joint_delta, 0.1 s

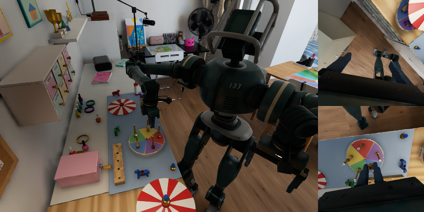R joints 91 55 -84 125 -85 95 94, 363 -199 170, 0 0 -100, 40 92 0, 15. L joints -16 120 30 122 -60 84 -137, 344 303 268, 0 0 -100, 0 -100 0, 110. Torso joints 418. Base. Camera 795 296 744, -57 -58 -58, -71 70 -1

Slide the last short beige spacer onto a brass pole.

R488446493463480489515485 L500500500500500500500500 B500500500
